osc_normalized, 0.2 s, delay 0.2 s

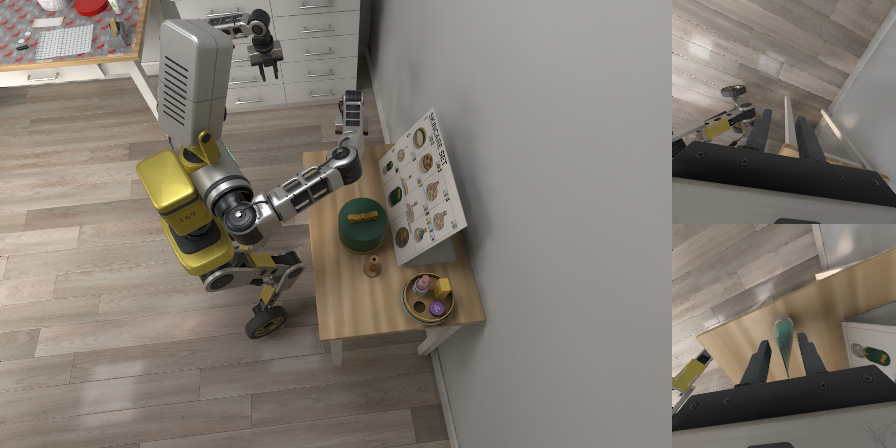R 525 -4 81, 0 0 -100, 81 -59 0, 38. L 401 336 191, 0 0 -100, 96 -30 0, 34. Base. Camera 1 -734 1200, 24 39 -89, 84 -54 -1

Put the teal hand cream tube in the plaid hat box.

[0.005, 0.001, -0.003, 0.000, 0.000, 0.000, 0.80, 0.000, 0.000, 0.000, 0.000, 0.000, 0.000, 0.38, 0.000, 0.000, 0.000]
